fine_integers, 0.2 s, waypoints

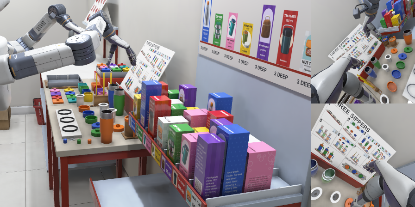R 622 66 1146, 0 0 -100, 100 0 0, 96, tips 15 -12 123, 21 106 124, 4 106 125, -13 107 122, -28 104 102. L 461 310 1176, 9 -11 -99, -87 48 -13, 96, tips 15 12 123, 21 -106 124, 4 -106 125, -13 -107 122, -28 -104 102. Base. Camera 228 -1577 1471, 32 90 -29, 95 -32 5
62150,6571,114594,22212,22211,-11,9600,1494,-1201,12307,2111,10563,12425,394,10631,12533,-1255,10666,12163,-2815,10435,10223,46109,30964,117587,-15735,26885,-2184,9600,1503,1199,12308,2112,-10566,12424,395,-10619,12530,-1256,-10690,12154,-2815,-10437,10222,0,0,0

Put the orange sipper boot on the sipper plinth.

62156,6557,114609,22217,22214,1,9600,1492,-1200,12307,2113,10562,12425,393,10631,12533,-1256,10666,12164,-2815,10434,10224,46603,28915,117344,-15309,27344,-1837,9600,1501,1199,12308,2112,-10566,12424,395,-10619,12530,-1256,-10690,12154,-2816,-10437,10222,0,4,1
